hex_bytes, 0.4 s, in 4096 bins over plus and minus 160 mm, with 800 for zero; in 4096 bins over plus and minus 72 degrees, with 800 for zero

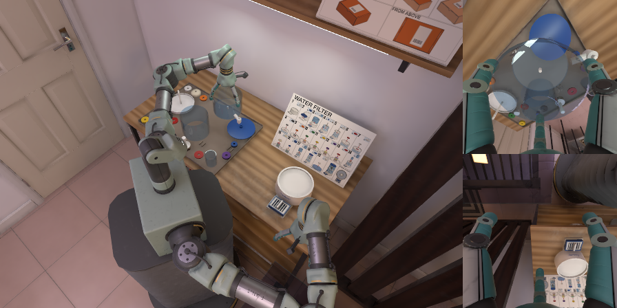R 222 1030 365, 0 100 0, -35 0 94, 142, tips 0 -82 147, 71 41 147, -71 41 147. L -36 1035 1111, 0 100 0, 63 0 -77, 142, tips 0 82 146, 69 -39 147, -70 -40 147. Base. Camera 1268, -1 81 59, 100 2 0

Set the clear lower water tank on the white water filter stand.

7FE7FC802800800800000800800800800800800800800800834CDF8567FE7FE97A15F8008008008008008007F28007FE800800800
